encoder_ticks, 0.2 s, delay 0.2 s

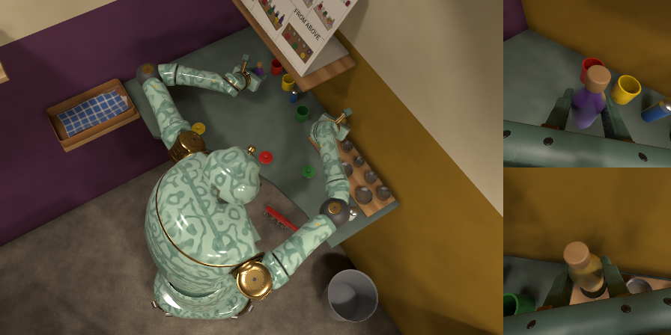R joints 114 -6 -98 64 -138 66 42, 697 141 88, 69 29 -67, 40 -92 1, 40. L joints 73 96 -58 132 58 -76 -84, 528 476 93, 76 34 -55, 40 -92 -2, 40. Torso joints 179. Base. Camera -15 -384 1451, 22 34 -91, 88 -47 3
3346,1976,938,2776,478,2794,2529,40,2874,3145,1390,3554,2714,1189,1094,40,179,0,0,2048

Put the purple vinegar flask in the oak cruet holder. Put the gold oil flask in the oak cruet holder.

3343,1984,934,2793,467,2795,2544,34,2874,3146,1390,3555,2713,1189,1094,34,179,0,0,2048
